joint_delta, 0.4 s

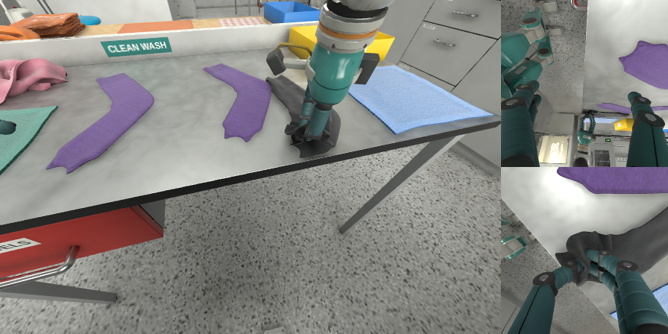R joints 81 59 -90 118 67 -73 110, 402 -190 832, 15 -9 -98, 87 -45 18, 0, tips 0 -6 146, 12 9 147, -12 9 147. L joints -60 140 35 109 -12 34 -14, 362 240 902, 0 -58 -81, 100 0 0, 126, tips 0 75 145, 12 -74 147, -12 -74 147. Torso joints 483. Base. Head -15 50. Camera 183 -20 1034, 62 -17 -77, -26 -97 0

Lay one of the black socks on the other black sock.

R494492492506465494523500t500510494i500493496m500493496 E500500
